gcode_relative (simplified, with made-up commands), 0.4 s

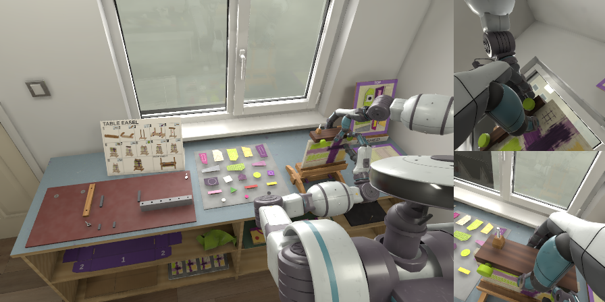R 796 -192 322, -5 34 -94, 99 14 0, 54, tips 20 15 153, 29 88 154, 6 89 154. L 744 -264 305, 98 16 -8, -11 16 -98, 40, tips 21 -29 153, 34 -90 155, 9 -89 155. Base. Camera -179 419 1112, 74 -8 -67, -9 -100 2

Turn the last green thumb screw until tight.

T1 G91 G1 X0.0 Y0.0 Z0.0 A0.0 B0.0 C0.0 S38.7
T2 G91 G1 X1.1 Y-4.9 Z15.3 A0.0 B0.0 C0.0 S35.3
T2 M100 (index) 0.0 0.1 0.1
T2 M100 (middle) 0.0 2.9 0.1
